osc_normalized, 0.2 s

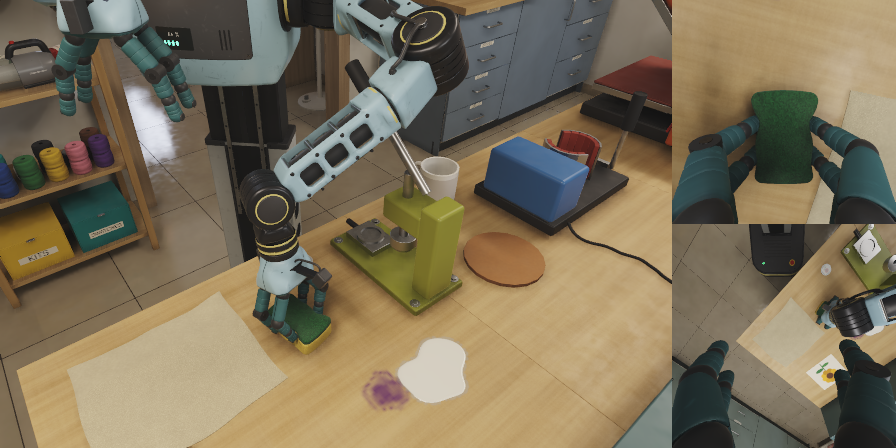R 473 52 388, 0 0 -100, 0 100 0, 112, tips 19 -66 131, 19 66 131, -19 66 131, -19 -66 131. L 469 232 26, 9 15 -99, 85 -53 0, 43, tips 19 30 131, 19 -30 131, -19 -30 131, -19 31 131. Camera 971 366 620, -78 -11 -62, -13 99 -1

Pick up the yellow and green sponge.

[0.000, 0.000, 0.000, 0.000, 0.000, 0.000, -1.00, 0.000, 0.000, 0.000, 0.000, 0.000, 0.000, 0.000, 0.000, 0.000, 0.000, 0.000, 0.000, 0.017, 0.025, 0.096, -0.002, 0.001, -0.028, 0.46, 0.000, 0.006, 0.002, 0.000, -0.008, -0.004, 0.000, -0.008, -0.004, 0.000, 0.009, 0.004]
